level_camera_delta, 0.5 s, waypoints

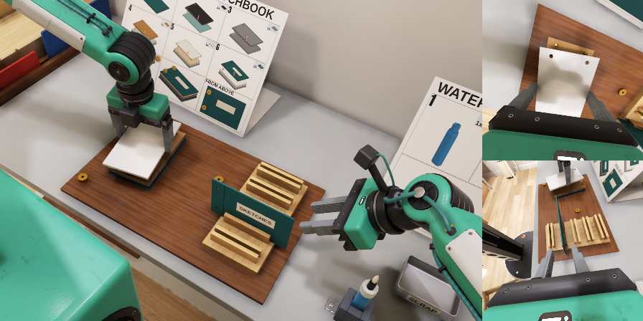R 165 611 404, -62 71 34, 49 1 87, 36. L -156 692 640, 2 100 2, 95 -2 -32, 100. Base. Camera 771, 5 76 65, 100 -7 0

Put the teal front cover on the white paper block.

R500500500500500500500 L497507501499510502490 B500500500
